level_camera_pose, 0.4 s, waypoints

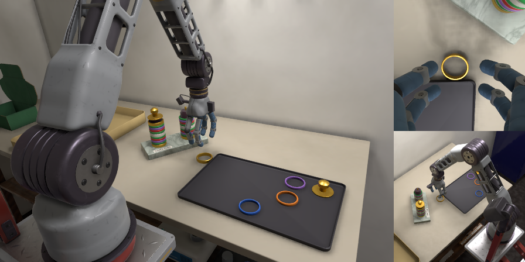R -15 443 858, -1 100 0, 54 1 84, 54, tips 19 -35 146, 18 35 146, -18 35 146, -18 -35 146. Base. Camera 524, -3 44 90, 100 7 0
R496611464499600500554501584054t500500500i500500500m500500500r500500500 B500500500

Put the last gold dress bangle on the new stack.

R498618461500600500554500584054i500499500
